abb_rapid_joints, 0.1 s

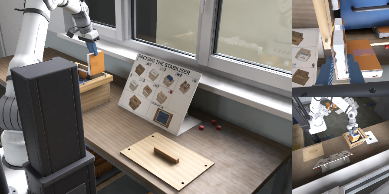R joints 53 32 81 -12 53 40, 421 -546 292, 2 -29 -96, 100 5 0, 23. Torso joints 490. Base. Camera -802 320 758, 63 -64 -44, -71 -70 1
MoveAbsJ [53.4,32.1,81.4,-11.6,52.8,39.6], vmax, fine, tool0;
g_MoveTo 22.8;
Set_torso [489.6];
Set_base [0.0,0.0,0.0];

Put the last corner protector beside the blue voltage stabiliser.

MoveAbsJ [53.4,32.3,81.8,-12.0,52.2,39.9], vmax, fine, tool0;
g_MoveTo 0.1;
Set_base [-0.2,0.0,0.0];
